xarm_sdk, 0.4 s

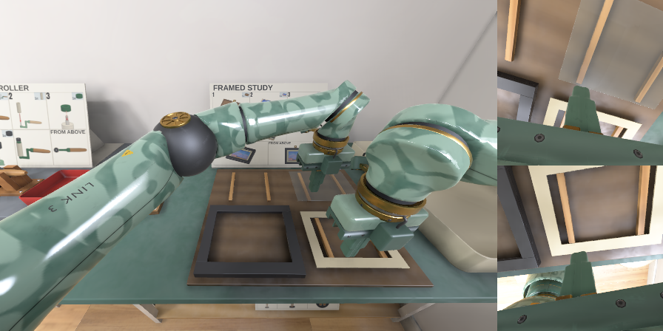R 459 -115 70, 0 1 -100, 34 -94 -1, 0. L 619 -62 67, 2 1 -100, 35 -94 -1, 0. Base. Camera 259 22 368, 79 21 -58, 26 -97 0
right.set_servo_cartesian([459.4, -114.9, 69.9, -179.6, -0.1, 20.0])
right.set_gripper_position(0)
left.set_servo_cartesian([619.0, -62.1, 67.4, -179.6, -1.1, 20.5])
left.set_gripper_position(0)
base.move(0.0, 0.0, 0.0)

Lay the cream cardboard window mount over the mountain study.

right.set_servo_cartesian([459.3, -114.3, 70.1, -179.7, -0.1, 20.0])
left.set_servo_cartesian([619.0, -61.5, 67.6, -179.8, -1.1, 20.5])
base.move(-5.9, 2.2, -5.3)
